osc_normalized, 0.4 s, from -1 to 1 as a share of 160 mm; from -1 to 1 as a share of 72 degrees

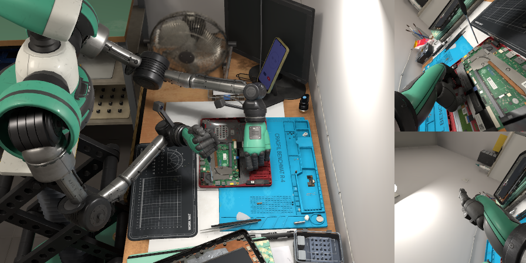R 480 -78 225, 92 -5 40, -12 -98 15, 0, tips 54 100 77, 23 46 56, 5 44 53, -13 42 46, -29 40 44. L 555 -10 10, 0 1 -100, 6 100 1, 1, tips 18 -35 106, 18 -59 108, 7 -43 74, -10 -40 65, -21 -39 59. Base. Camera 439 -1183 1246, -2 73 -68, 100 -3 -6

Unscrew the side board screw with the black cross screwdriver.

[-0.001, 0.005, -0.015, 0.000, -0.002, 0.017, 1.00, 0.000, 0.000, 0.000, 0.000, 0.000, 0.000, 0.000, 0.000, 0.000, 0.000, 0.000, 0.000, 0.000, 0.000, 0.000, 0.000, 0.000, 0.000, 0.000, 0.000, 0.000, 0.95, 0.000, 0.000, 0.000, 0.000, 0.000, 0.000, 0.000, 0.000, 0.000, 0.000, 0.000, 0.000, 0.000, 0.000, 0.000, 0.000, 0.000, 0.000]
